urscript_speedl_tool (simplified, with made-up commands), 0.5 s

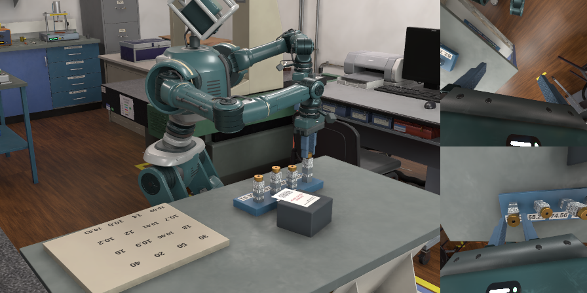R 273 552 1560, -1 100 0, -64 0 -77, 32. L 296 469 1877, 0 100 0, 41 0 91, 110. Base. Camera 678, 0 32 95, 100 1 0

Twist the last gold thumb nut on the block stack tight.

right: speedl(in_tool([0.000, 0.000, 0.000, 0.00, 0.00, -1.97]), a=5)
right: rq_move(181)
left: speedl(in_tool([0.000, 0.000, 0.000, 0.00, 0.00, 0.00]), a=5)
left: rq_move(0)
set_base([0.000, 0.000, 0.000])
